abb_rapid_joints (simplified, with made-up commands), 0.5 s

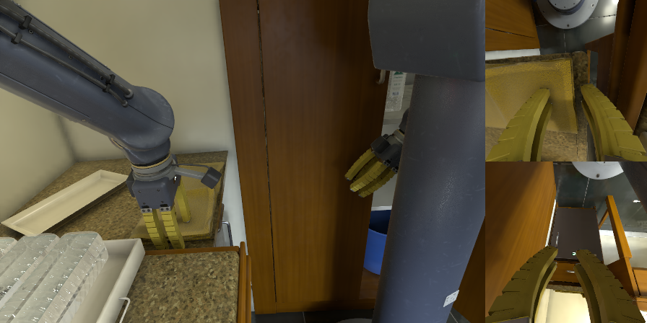R joints -29 12 -31 132 37 -79 -11, 213 4 210, 30 57 -76, -88 47 0, 31. L joints 48 101 -112 137 45 -46 140, 163 489 287, 11 -5 -99, -92 38 -13, 52. Camera -290 501 639, 84 -30 -45, -38 -92 -9
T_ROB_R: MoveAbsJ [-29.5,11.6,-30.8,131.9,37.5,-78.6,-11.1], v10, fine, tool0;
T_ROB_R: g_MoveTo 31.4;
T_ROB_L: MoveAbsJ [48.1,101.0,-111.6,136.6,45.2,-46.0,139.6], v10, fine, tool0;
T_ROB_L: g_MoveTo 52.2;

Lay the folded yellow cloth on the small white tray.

T_ROB_R: g_MoveTo 30.4;
T_ROB_L: MoveAbsJ [48.7,99.6,-110.9,136.5,45.2,-46.9,141.0], v30, fine, tool0;
T_ROB_L: g_MoveTo 9.7;
